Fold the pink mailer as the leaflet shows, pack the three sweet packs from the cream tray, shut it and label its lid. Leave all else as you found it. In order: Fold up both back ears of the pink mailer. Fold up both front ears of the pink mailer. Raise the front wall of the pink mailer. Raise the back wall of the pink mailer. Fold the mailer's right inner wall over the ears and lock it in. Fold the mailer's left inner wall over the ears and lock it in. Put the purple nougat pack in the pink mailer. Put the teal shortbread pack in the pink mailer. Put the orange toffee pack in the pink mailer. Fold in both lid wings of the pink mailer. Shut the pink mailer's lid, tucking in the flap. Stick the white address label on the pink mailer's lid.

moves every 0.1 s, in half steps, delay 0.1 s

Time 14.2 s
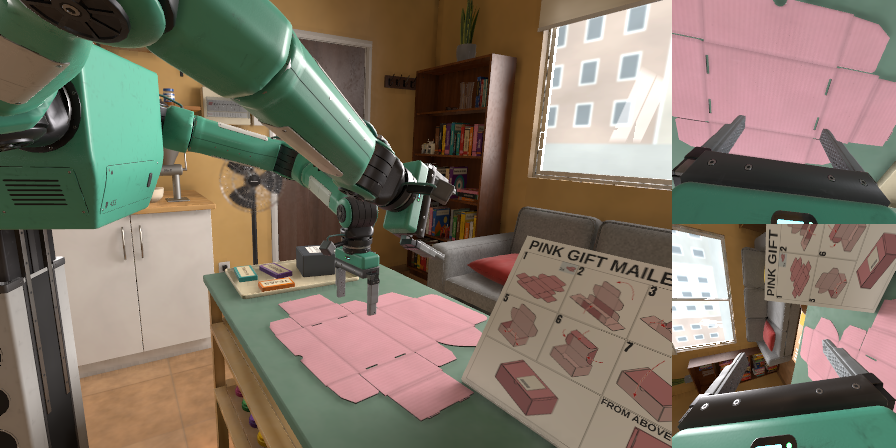C512 R551530413571548551469587462110e466466313 L514589460500600500446500584110e469509539

R502544434536590556500e511520509
R482550439530586556500e511522509
R461552445524580556500
R447554454520576555500
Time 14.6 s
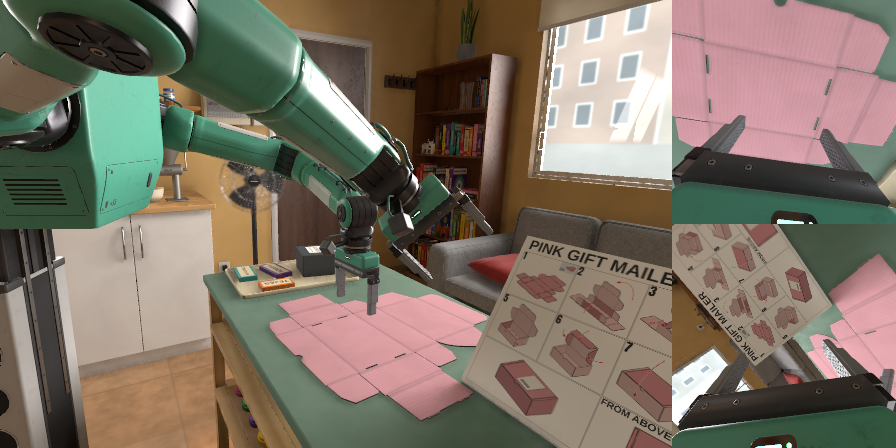C512 R551541399568571518427565520110e468471314 L514589460500600500445500584110e469509539

R436552466516574555500e513522513
R429554479512568557500e519534519
R432558492508564557500e524542528
R451562507505554548500e530554536 Le500502498
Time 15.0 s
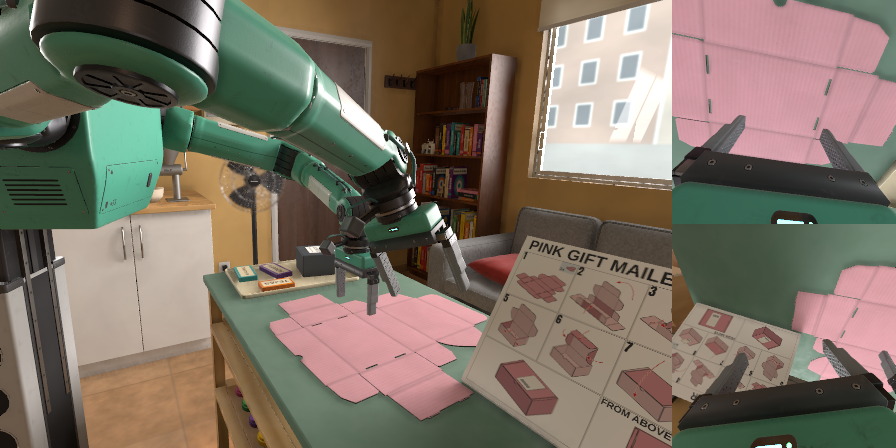C512 R537553392536593499431527567110e470476316 L514589460500600500445500584110e469509539

R473562520504540536500e527562540 Le500502498
R490560523504526524500e522560535
R500558524505518516500e520560537
R505554522505514512500e518554537
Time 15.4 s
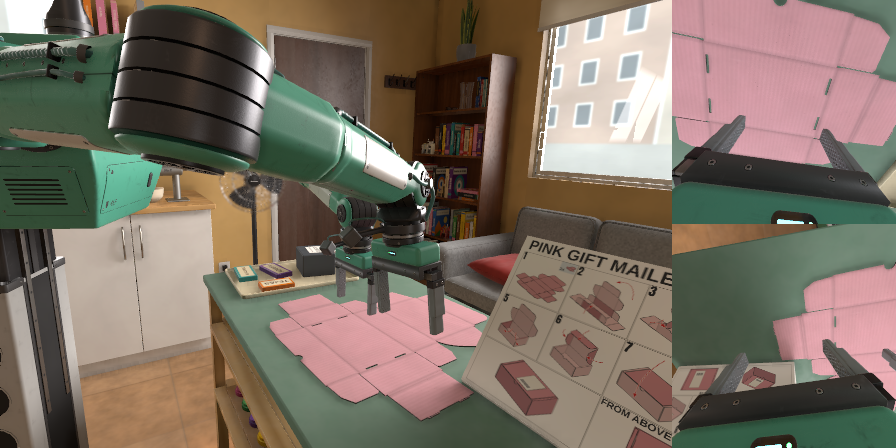C512 R533567395510599496448509585110e475488324 L514589460500600500445500584110e469509539

R507550518505510510500e512548531
R505544516504508506500e508544527
R503538514502508504500e506538524
R501532512502506504500e505530520
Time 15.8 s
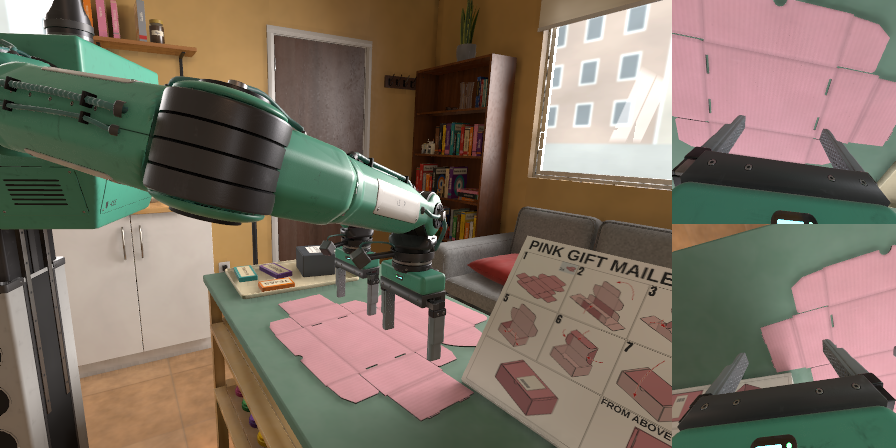C512 R535579399503600499454502589110e477498329 L514589460500600500446500584110e469509539

R499526510502504504500e503524516
R497518508502502502500e503520514
R498508504
R498502500500502500500
